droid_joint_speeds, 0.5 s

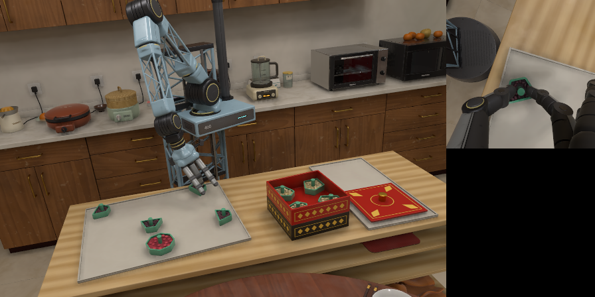R joints 73 33 31 132 1 27 -43, 417 -265 57, 12 28 -95, 99 -8 10, 19, tips 0 -22 176, 30 125 157, 0 21 178, -30 124 157. Torso joints 484. Base. Camera 1674 -870 782, -79 47 -39, 54 84 -9

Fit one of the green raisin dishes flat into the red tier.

[-0.01, 0.00, -0.01, 0.00, 0.00, 0.01, 0.01, 0.94, 0.000, 0.015, -0.001, 0.000, 0.000, 0.000, 0.000, -0.005, -0.001, 0.000, 0.000, 0.000, 0.000, 0.000, 0.000, 0.000]
